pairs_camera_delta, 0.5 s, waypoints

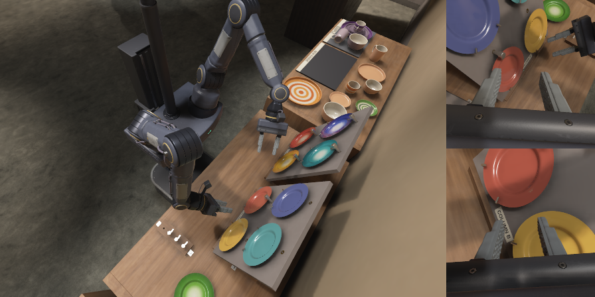R 16 261 959, 80 29 52, 44 31 -84, 44. L 175 8 864, -16 96 25, -99 -17 2, 50. Base. Camera 1147, 6 -50 -86

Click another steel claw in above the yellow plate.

R: position x=-133 y=+56 z=+16 rotation rx=+17.4 ry=+8.1 rz=+27.0 | L: position x=+0 y=+0 z=+0 | base forward=+0 left=+0 turn_left=+0.0
